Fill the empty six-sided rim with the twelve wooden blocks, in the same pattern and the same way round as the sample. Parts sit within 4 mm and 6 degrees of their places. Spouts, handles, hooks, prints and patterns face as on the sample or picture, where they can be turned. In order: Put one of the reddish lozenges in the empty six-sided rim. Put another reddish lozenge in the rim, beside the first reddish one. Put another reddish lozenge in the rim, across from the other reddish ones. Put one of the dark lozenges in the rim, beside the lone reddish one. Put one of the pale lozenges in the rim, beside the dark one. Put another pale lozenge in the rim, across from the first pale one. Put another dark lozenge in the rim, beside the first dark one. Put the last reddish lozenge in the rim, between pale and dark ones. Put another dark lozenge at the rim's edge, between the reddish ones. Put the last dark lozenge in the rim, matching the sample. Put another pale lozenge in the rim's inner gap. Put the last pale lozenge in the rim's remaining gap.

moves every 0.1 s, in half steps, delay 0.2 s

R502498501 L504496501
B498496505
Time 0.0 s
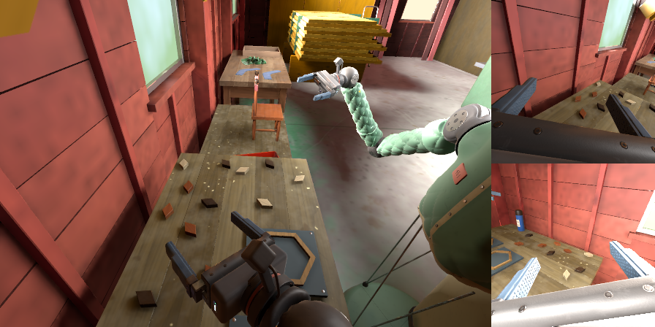C536 R564577488410511457457467584110e692668526 L484579312436511576577513563110e598629190

B494487518
B489474535
L509492504 B485462550
B482453560
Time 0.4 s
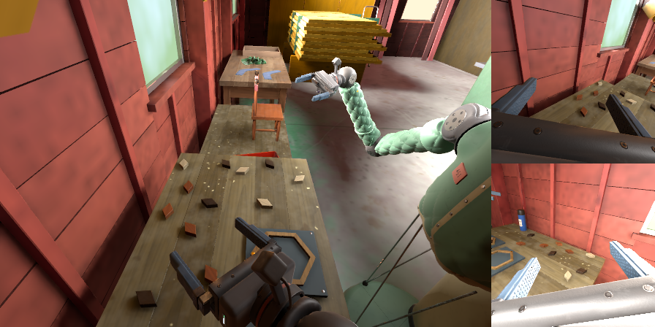C536 R560577485413511453452467581110e687668531 L490579305432511573573512567110e611629190

B481449565
B481448567
B482451564
B485461552
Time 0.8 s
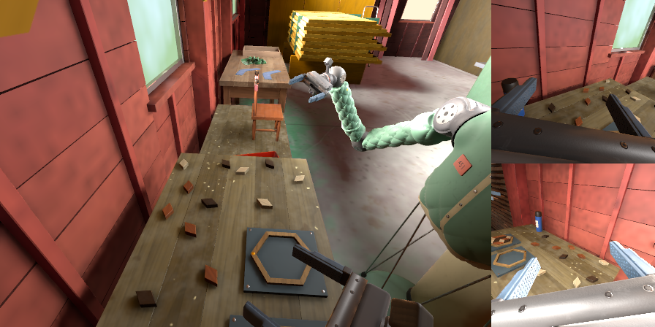C536 R553577478423510437438467571110e668668546 L518578288420511559560513579110e657629196

B489472537
B493484521
hold
hold
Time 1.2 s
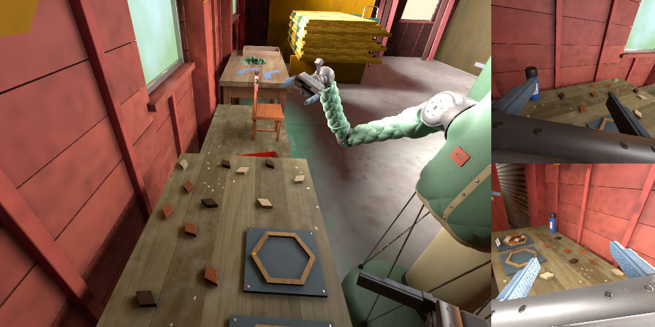C536 R548578473431510429430467563110e655668552 L535578280414511549550513586110e684629204

R504496496
hold
hold
hold
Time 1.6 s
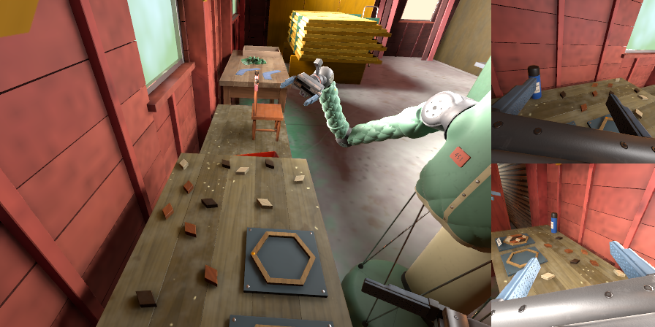C536 R548577471431511429430467563110e655668552 L535579278413511549550512586110e685629204

hold
hold
hold
hold
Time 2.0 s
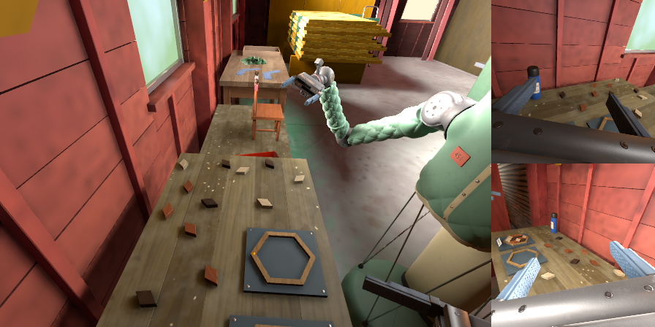C536 R549578472431511429430467563110e655668553 L536579279413511549550513586110e685629204

hold
R502498502
R498502500498500498500
R490504499496500496500
R484508496497500492500e481502492
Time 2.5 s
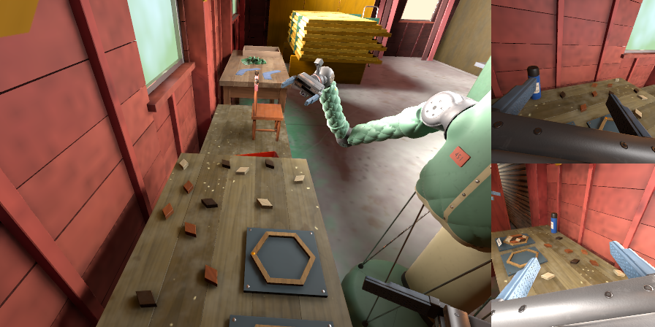C536 R548578471431511429430468563110e655668552 L536579279414511549550513586110e685629204

R480510494497500490500e477502490
R475514491495500487500e473502487
R469518487493500485500e469502485
R465520485494502483500e465502485
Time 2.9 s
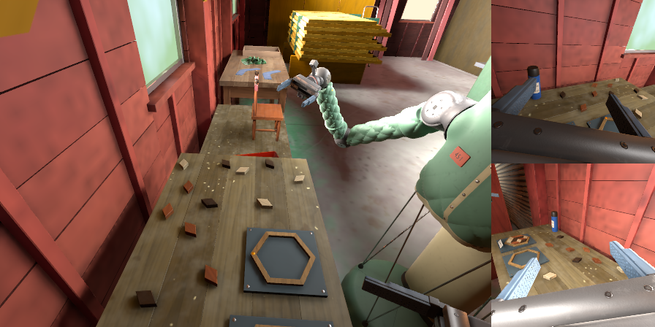C536 R543580470432514428427475564110e651668551 L535579279413511549550513586110e685629204

R462522480494502481500e462500482
R456528478492502479500e458498480
R453530471492502475500e452500477
R449532467493502473500
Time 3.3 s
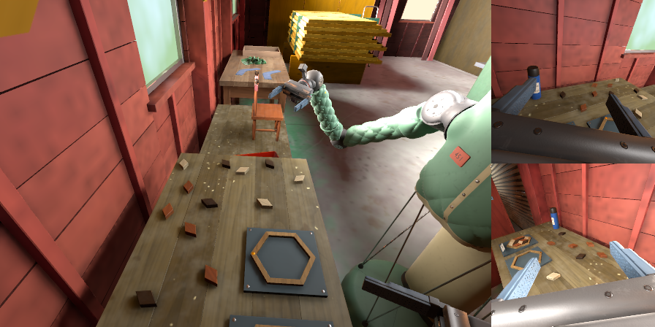C536 R535586465433519428426488566110e644669547 L535579279413511549550513586110e685629204

R447534463493502473500
R446536456493502471500
R444540452495504469500
R441540446495506467500
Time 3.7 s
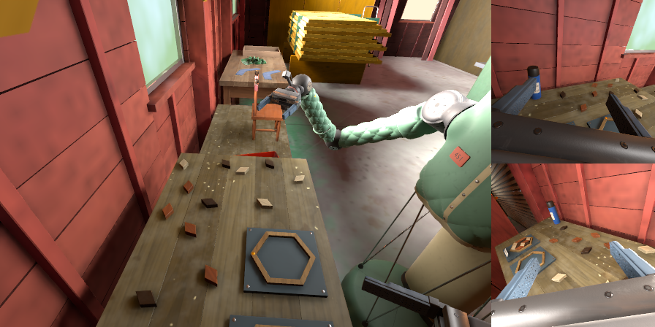C536 R523594457437529428426507567110e633667542 L535579279413511549550513586110e685630204

R442544440497506468500
R444544436499506466500e431478463
R444544434501508466500e429472465
R446544432503512466500e428468461
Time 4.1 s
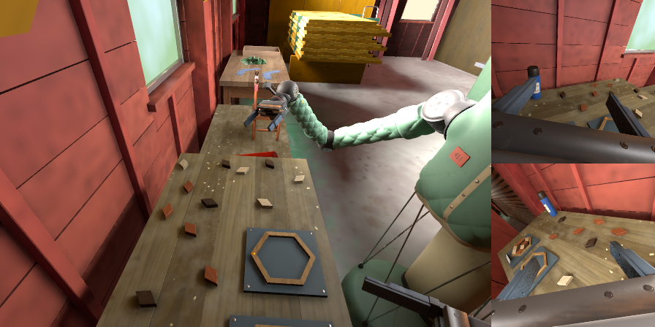C536 R510604443443542429433526569110e619664535 L535579279413511549550512586110e685629204

R451546431505512466500e430468459
R451544431507514469500e428462457
R453546431511516469500e428458455
R455544431513518469500e427454451
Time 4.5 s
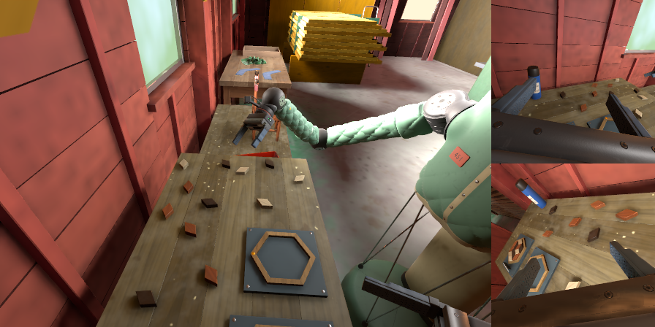C536 R498614428450558436447539576110e604657527 L535579279413511549550512586110e685630204

R456542435513522471500e429450451
R460540442515524473500e432448451
R461536450518526478500e434442451
R462534454520526480500e436438452
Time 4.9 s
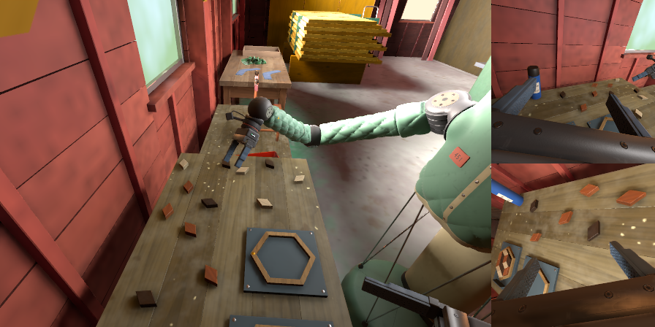C536 R488624414456574449469540586110e590647518 L535579279413511549550512586110e685630204

R464532462522528482500e441438450
R463526468521532486500e443434450
R464520478523532490500e449434451
R463516486523534494500e452432453
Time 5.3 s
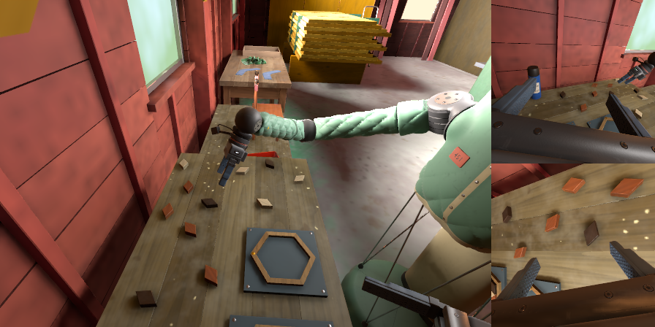C536 R479632405458586471493529596110e578633509 L535579279413511549550512586110e685629204

R462510494524536498500e457434451
R463506504524536500500e459432452
R463502510522536504500e464432456
R464498519521536508500e468432459
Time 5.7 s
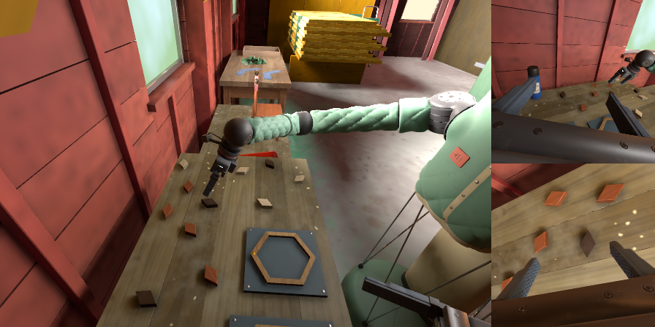C536 R471635403457590498519511598110e569618501 L535579279413511549550512586110e685629204

R463494525521536510500e470438455
R465488531521534512500e476442459
R464482537519534514500e478444460
R466478539518532518500e481446464
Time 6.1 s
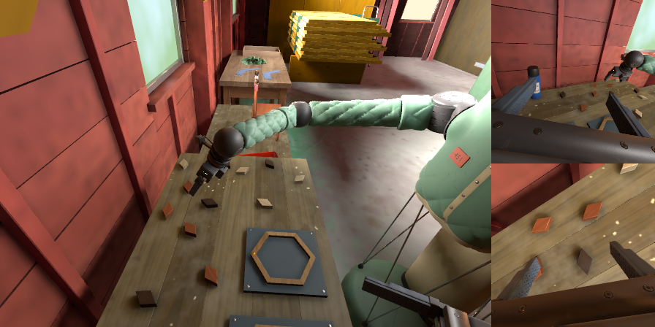C536 R462635408454585523543499590110e564604495 L535579279413511549550512586110e685629204

R468474539516530518500e484452462
R470472539516528518500e486454462
R474468538514524517500e489456469
R478470538512522517500e489464469
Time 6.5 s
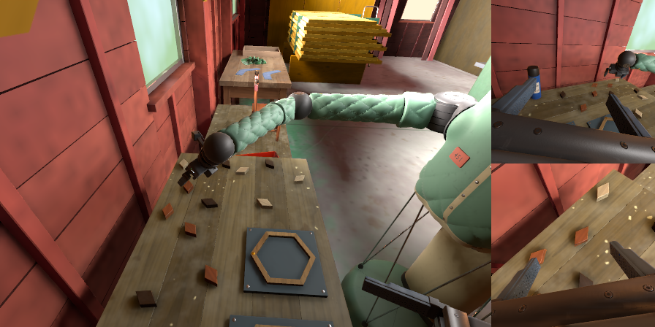C536 R455630415451575545563495578110e561593490 L535579279413511549550513586110e685629204

R481468534510520517500e493468473
R483468530510516517500e491470471
R487474527509514513500e493480471
R490474521505512511500e496484478
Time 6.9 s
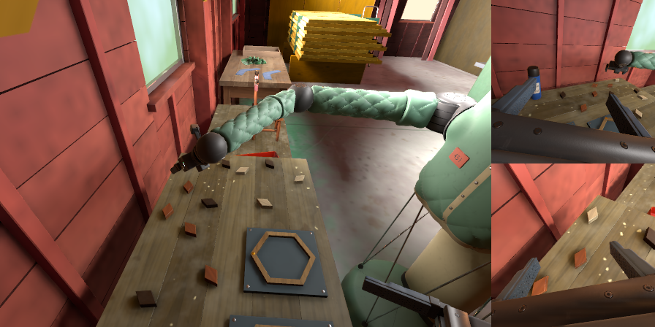C536 R450625422450564558574497567110e560584488 L535579279414511549550512586110e685630204

R494482518505508509500e494492475
R497486512503504506500e492498477
R499490508
R499490506500502502500
